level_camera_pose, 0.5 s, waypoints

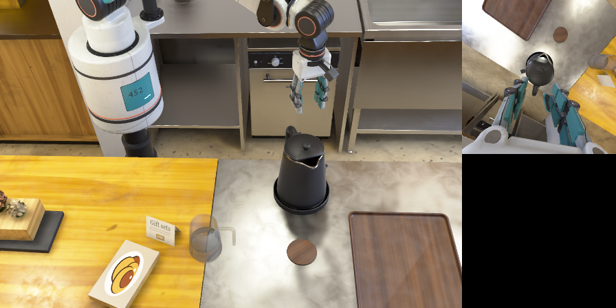R 157 911 1041, 0 100 0, -96 0 -28, 53. Camera 1305, -4 73 68, 100 6 0
R539728510500600500404500472053

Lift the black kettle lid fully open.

R539728510500600500404499473050
